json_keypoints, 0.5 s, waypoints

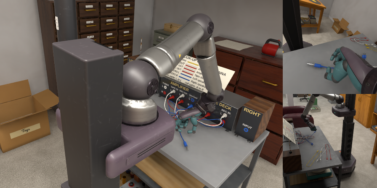R 442 50 42, -19 -14 -97, -59 80 0, 14, tips 17 27 106, 17 67 108, 6 43 74, -10 40 66, -21 39 59. Base. Camera -344 -416 697, 63 62 -46, 72 -69 6
{"arm": {"points": [464.9, 66.9, 158.4, 452.2, 36.6, 41.8, 432.3, 63.6, 41.8], "thumb": [17.3, 26.9, 106.0], "index": [17.1, 67.4, 107.9], "middle": [6.4, 43.4, 73.8], "ring": [-9.8, 40.4, 65.6], "little": [-21.5, 38.9, 59.5]}, "base": [0.0, 0.0, 0.000]}

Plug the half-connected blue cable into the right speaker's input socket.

{"arm": {"points": [435.2, 35.2, 113.8, 432.0, 11.6, -5.0, 411.3, 38.5, -4.9], "thumb": [16.6, 26.2, 106.1], "index": [16.9, 67.4, 107.8], "middle": [5.7, 43.2, 73.6], "ring": [-9.8, 40.4, 65.7], "little": [-20.8, 38.8, 59.1]}}
